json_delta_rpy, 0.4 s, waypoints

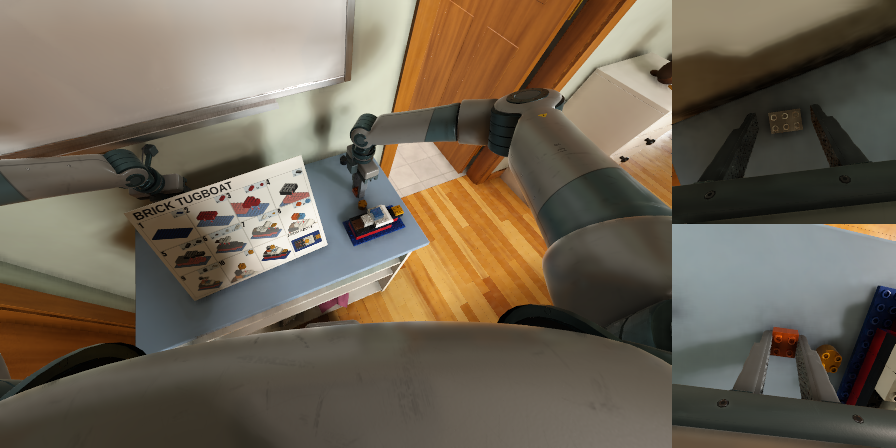R 645 -131 18, 0 0 -100, -94 -34 0, 30. L 623 455 49, 31 3 -95, 8 -100 0, 68. Base. Head -5 61. Camera 122 -4 719, 49 -4 -87, -9 -100 0

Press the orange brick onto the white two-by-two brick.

{"right": {"position": {"x": -10.4, "y": -0.4, "z": 33.8}, "rotation": {"roll": 0.4, "pitch": 0.0, "yaw": -0.5}, "grip": 0.16}}
